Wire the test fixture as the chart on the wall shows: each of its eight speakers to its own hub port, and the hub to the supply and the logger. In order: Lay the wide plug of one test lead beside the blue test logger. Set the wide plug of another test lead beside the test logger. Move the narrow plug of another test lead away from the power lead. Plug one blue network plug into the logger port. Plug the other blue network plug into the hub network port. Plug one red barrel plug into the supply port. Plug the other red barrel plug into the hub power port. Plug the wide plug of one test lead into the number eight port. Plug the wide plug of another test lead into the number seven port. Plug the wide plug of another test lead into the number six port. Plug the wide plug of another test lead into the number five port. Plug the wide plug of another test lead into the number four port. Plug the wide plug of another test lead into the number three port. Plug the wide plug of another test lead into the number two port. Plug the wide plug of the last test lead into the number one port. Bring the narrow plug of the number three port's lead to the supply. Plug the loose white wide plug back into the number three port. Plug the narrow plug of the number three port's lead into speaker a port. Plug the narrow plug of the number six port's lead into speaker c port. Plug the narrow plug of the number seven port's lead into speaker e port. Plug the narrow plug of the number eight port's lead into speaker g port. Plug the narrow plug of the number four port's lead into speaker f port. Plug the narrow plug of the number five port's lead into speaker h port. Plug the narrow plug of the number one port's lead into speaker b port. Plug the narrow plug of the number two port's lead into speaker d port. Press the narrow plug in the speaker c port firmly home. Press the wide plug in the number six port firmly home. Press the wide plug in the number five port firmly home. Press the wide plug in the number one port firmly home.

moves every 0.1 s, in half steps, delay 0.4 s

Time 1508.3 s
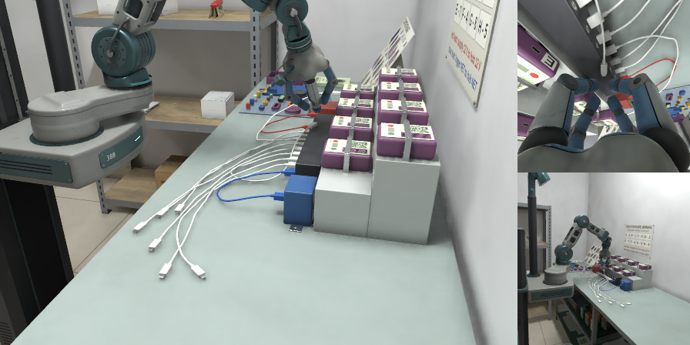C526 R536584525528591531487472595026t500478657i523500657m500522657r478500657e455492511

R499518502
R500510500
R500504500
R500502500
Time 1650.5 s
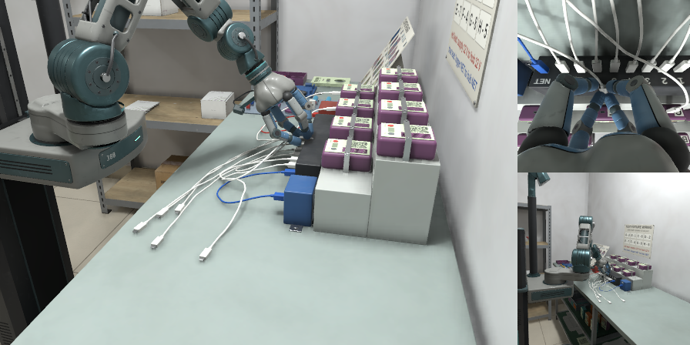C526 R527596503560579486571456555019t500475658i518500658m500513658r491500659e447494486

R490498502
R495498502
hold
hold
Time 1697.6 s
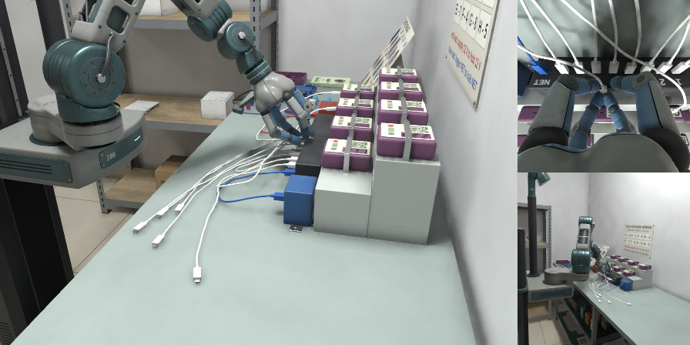C526 R527597504559579486571457556012t500478657i528500658m500510657r490500657e448495486

Rt500500501
hold
hold
R503502499
hold
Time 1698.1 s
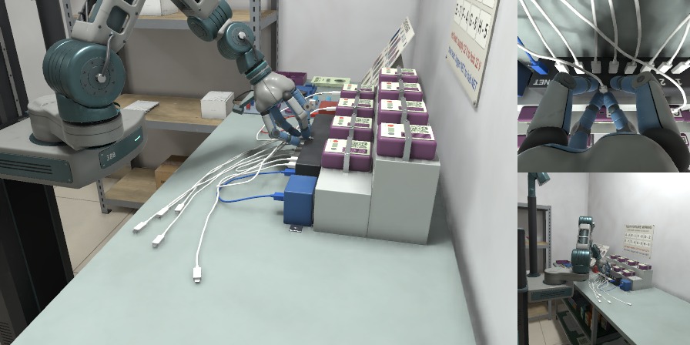C526 R527597504559579486571457556015t500475658i528500658m500509657r490500657e448495486

R503502499
hold
R501502498
R501502498
hold
Rt500506500i494500500m500501501r504500501
hold
Rt500504500i494500500m500501500r504500500
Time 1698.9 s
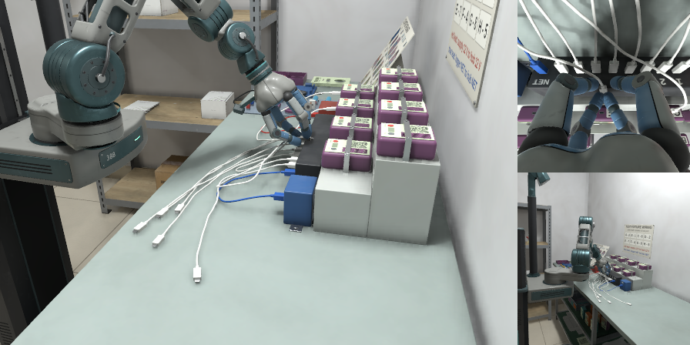C526 R527597504559579486571457556015t500475658i528500658m500509657r490500657e448495486

Rt500499499i494500499m500499499r501500498
Ri494500500
Rt500506498i493500497m500491496r511500495
Rt500508497i493500496m500490495r513500494
Rt500507498
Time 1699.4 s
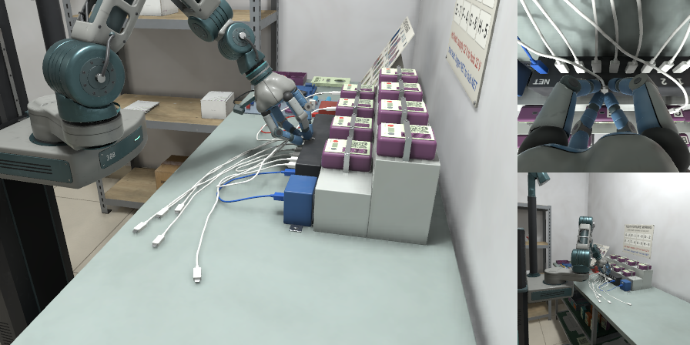C526 R527597504559579486571457556013t500480658i523500658m500512659r490500659e448495485

R500498500i493500496
R499494502r512500494
R497490501i494500497
R497490501
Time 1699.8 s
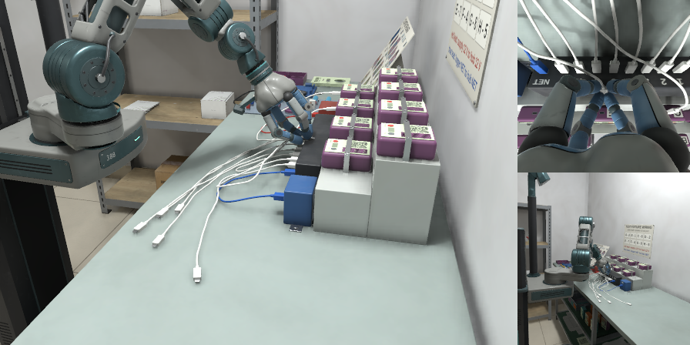C526 R527597504559579486571457556011t500482657i520500657m500511658r490500659e448495485

R500492500m500491495
Rt500503498i497500499m500489494r513500493
Rt500502502i502500504m500495500r507500500
Rt500501502i507500503r503500499
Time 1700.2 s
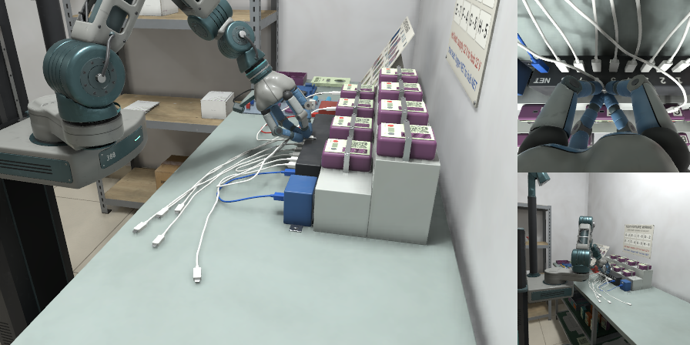C526 R527595504559579486571457556007t500485656i515500654m500511658r491500658e447494485

Rt500502501m500494499
Rt500506500
hold
Rt500506500
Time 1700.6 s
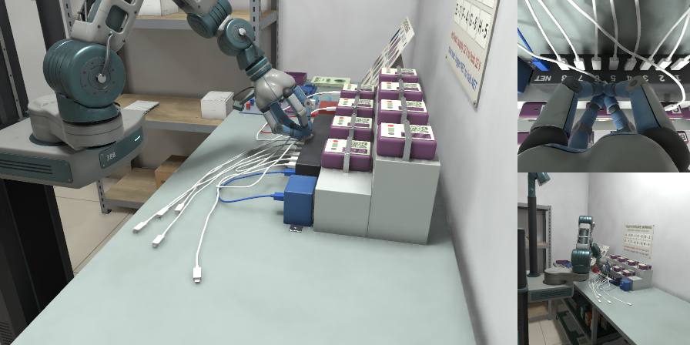C526 R527595504559579486571457556007t500486657i515500656m500512659r491500660e447494485

Rt500507496i492500497m500486493r513500493
Rt500517489i477500488m500472482r528500482
Rt500519488i475500487m500470480r530500480
Rt500511493i489500495m500479488r522500487
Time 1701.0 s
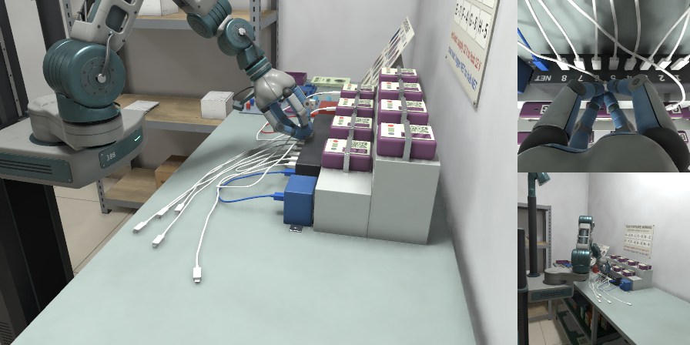C526 R527594504559579486571457556003t500489659i521500657m500511660r490500660e447494485

Rt500519488i479500487m500469478r533500477
R500502500t500524484i472500481m500461470r541500469
R500502500499500502500t500522485i474500482m500463472r539500471
R503502499500500504500t500518489i483500489m500470479r531500478
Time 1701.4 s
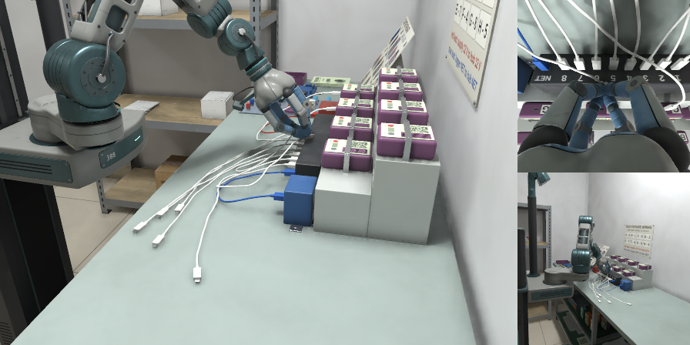C526 R527594504559579486571457556000t500491657i514500654m500508659r490500659e447494485

R503500499502500510500t500515492i487500493m500473483r529500482
R504500500505500516500t500513493i490500494m500476485r526500484
R507500499505500521500t500512494i492500495m500478487r524500486
R507500499506500523500t500511494i493500496m500479488r523500487
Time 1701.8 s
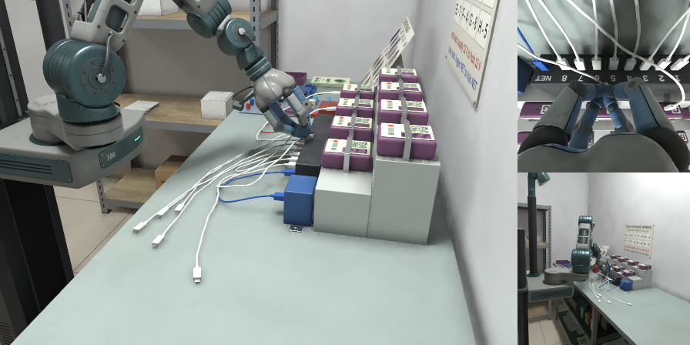C526 R527595504559580486571457556000t500492657i510500653m500508659r491500659e447494485

R507502499507500526500t500510494i494500496m500480488r522500487
R507502499507500526500i494500497m500481489r521500488
R506504501507500526500t500510495m500482489r519500489
R506504501507500526500t500509495i495500497
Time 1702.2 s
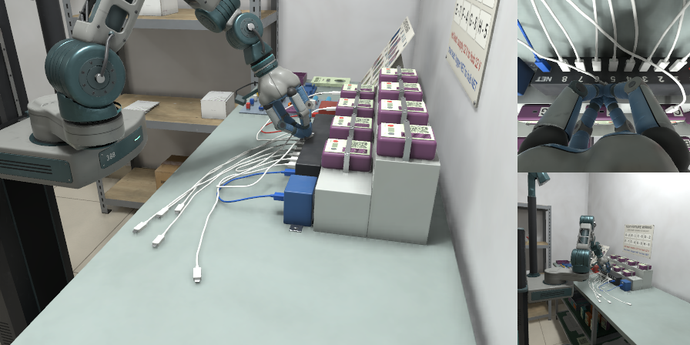C526 R527594504548587488576465554000t500491657i511500654m500509659r490500660e450493482

R506504501507500526500m500483490r518500489
R506506501505500525500
R504506500504500522500i495500498
R504506502503498515500r518500490
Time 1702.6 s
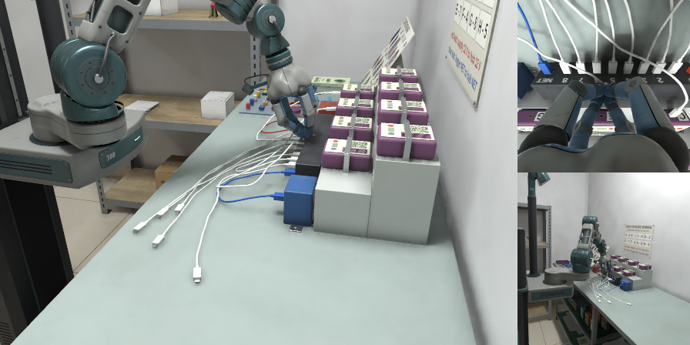C526 R528594504531595493582477553000t500491657i512500654m500509659r490500660e455495480

R502506501503498511500t500506497i500500501m500488494r514500493
R500508500502500505500
Ri499500499m500488493
Rt500508496i497500498m500487492r516500491
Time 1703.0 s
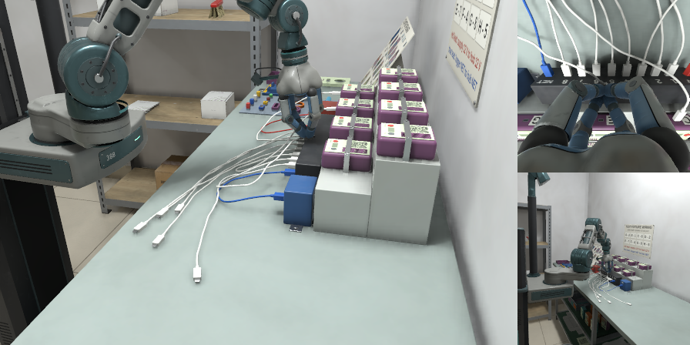C526 R529594504516599496585488552000t500491657i512500654m500509659r490500660e460497480

Ri495500498m500485492r517500491
Rt500507497i498500499m500487494r516500492
R499506502500498504500i498500499m500486493
R499506502501496507500t500508496i496500498m500485492r518500491
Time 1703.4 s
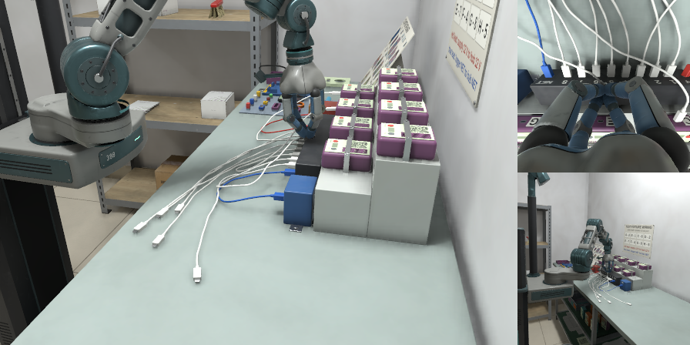C526 R529594504512599498585491552000t500491658i513500654m500509659r489500660e462497480

R502506501502492510500t500509495i495500497m500485491r518500490
R502506501502490510500t500508496i497500498m500487492r516500491
R502506501501490512500i496500498m500486492
R502506501501490512500t500508496i495500498m500485492r517500490
R500504500502492510500t500509495m500484491r518500489
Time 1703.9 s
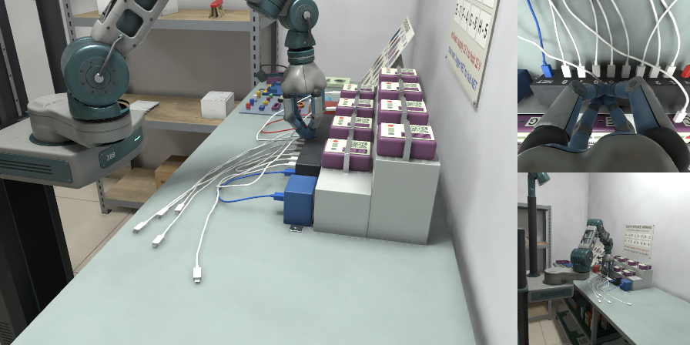C526 R529594504509600499584493554000t500491658i513500655m500508659r489500660e464498480

Rr518500490
R500506500499498502500
hold
hold
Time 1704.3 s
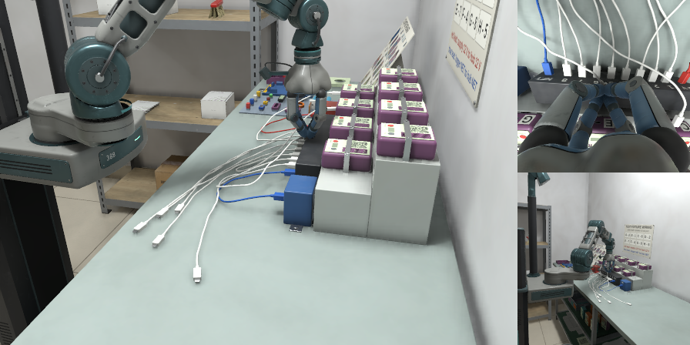C526 R530594504503600500581498559000t500491658i513500654m500508659r489500660e467500480

Rt500499499i504500502
Rt500497500i502500500
Rt500497500i502500500
Rt500497500i502500500
